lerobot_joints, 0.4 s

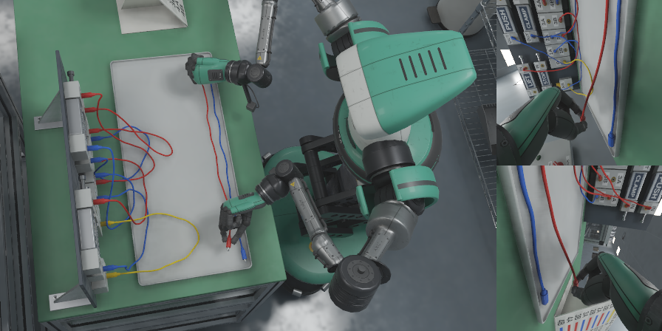R joints 138 60 -127 139 33 -96 46, 495 -292 59, 24 -80 -55, 97 25 6, 0, tips 14 35 124, 16 57 126, 7 44 65, -10 42 58, -22 41 52. L joints 136 45 -122 138 39 -100 54, 489 212 61, 33 77 -54, -94 35 -7, 1, tips 14 -34 125, 16 -57 126, 7 -45 65, -10 -42 58, -21 -41 52. Torso joints 158. Base. Camera 720 570 1592, -19 -33 -93, -97 20 13
{"right_j1.pos": 137.7, "right_j2.pos": 60.1, "right_j3.pos": -127.5, "right_j4.pos": 138.9, "right_j5.pos": 32.5, "right_j6.pos": -96.2, "right_j7.pos": 45.6, "right_grip.pos": 1, "right_thumb_x.pos": 14.3, "right_thumb_y.pos": 35.2, "right_thumb_z.pos": 124.4, "right_index_x.pos": 16.2, "right_index_y.pos": 57.4, "right_index_z.pos": 126.3, "right_middle_x.pos": 6.7, "right_middle_y.pos": 44.1, "right_middle_z.pos": 65.5, "right_ring_x.pos": -10.0, "right_ring_y.pos": 42.1, "right_ring_z.pos": 57.9, "right_little_x.pos": -22.0, "right_little_y.pos": 41.3, "right_little_z.pos": 52.5, "left_j1.pos": 135.6, "left_j2.pos": 44.7, "left_j3.pos": -122.4, "left_j4.pos": 138.4, "left_j5.pos": 39.0, "left_j6.pos": -99.9, "left_j7.pos": 53.9, "left_grip.pos": 1, "left_thumb_x.pos": 14.5, "left_thumb_y.pos": -34.4, "left_thumb_z.pos": 124.6, "left_index_x.pos": 16.3, "left_index_y.pos": -56.7, "left_index_z.pos": 126.1, "left_middle_x.pos": 6.6, "left_middle_y.pos": -44.6, "left_middle_z.pos": 65.3, "left_ring_x.pos": -10.3, "left_ring_y.pos": -42.3, "left_ring_z.pos": 57.8, "left_little_x.pos": -21.4, "left_little_y.pos": -41.3, "left_little_z.pos": 52.4, "t1.pos": 158.2, "forward.pos": 0.0, "left.pos": 0.0, "turn_left.pos": 0.0}

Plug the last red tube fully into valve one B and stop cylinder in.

{"right_j1.pos": 139.0, "right_j2.pos": 64.2, "right_j3.pos": -121.7, "right_j4.pos": 140.0, "right_j5.pos": 31.6, "right_j6.pos": -82.4, "right_j7.pos": 36.9, "right_grip.pos": 0, "right_thumb_x.pos": 16.3, "right_thumb_y.pos": 46.2, "right_thumb_z.pos": 120.4, "right_index_x.pos": 18.2, "right_index_y.pos": 46.3, "right_index_z.pos": 122.2, "right_middle_x.pos": 6.7, "right_middle_y.pos": 44.6, "right_middle_z.pos": 64.8, "right_ring_x.pos": -10.0, "right_ring_y.pos": 43.1, "right_ring_z.pos": 56.9, "right_little_x.pos": -21.7, "right_little_y.pos": 41.3, "right_little_z.pos": 52.5, "left_j1.pos": 139.5, "left_j2.pos": 53.9, "left_j3.pos": -125.2, "left_j4.pos": 140.8, "left_j5.pos": 28.7, "left_j6.pos": -80.4, "left_j7.pos": 45.6, "left_grip.pos": 0, "left_thumb_x.pos": 16.3, "left_thumb_y.pos": -45.3, "left_thumb_z.pos": 121.4, "left_index_x.pos": 18.3, "left_index_y.pos": -46.5, "left_index_z.pos": 123.0, "left_middle_x.pos": 6.5, "left_middle_y.pos": -44.6, "left_middle_z.pos": 64.9, "left_ring_x.pos": -10.2, "left_ring_y.pos": -42.2, "left_ring_z.pos": 57.0, "left_little_x.pos": -21.7, "left_little_y.pos": -41.5, "left_little_z.pos": 52.1, "t1.pos": 158.8, "forward.pos": 0.0, "left.pos": 0.0, "turn_left.pos": 0.0}
